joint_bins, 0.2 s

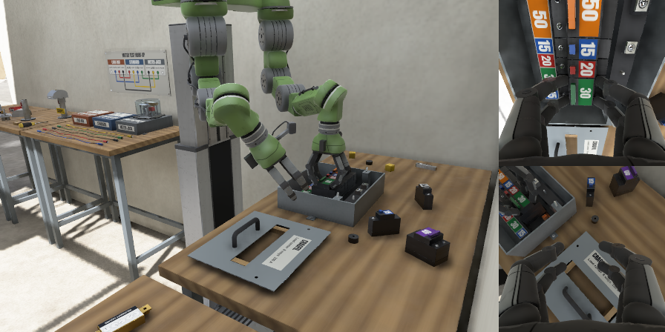R joints 41 -36 95 46 81 -127 54, 454 -336 152, 38 42 -82, 75 -67 0, 51, tips 19 -34 147, 18 34 147, -18 34 147, -18 -34 147. L joints -39 -2 63 43 49 -132 -92, 440 -102 84, 0 -1 -100, 100 1 0, 37, tips 19 26 145, 18 -27 146, -18 -27 146, -18 26 146. Torso joints 803. Base. Camera 853 -1060 485, -56 76 -32, 81 58 -4

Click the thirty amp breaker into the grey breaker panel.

128 128 128 128 128 128 128 104 128 128 128 128 128 128 128 128 128 128 128 128 128 128 129 128 129 127 129 79 128 130 128 128 126 128 128 126 128 128 129 128 128 128 128 128
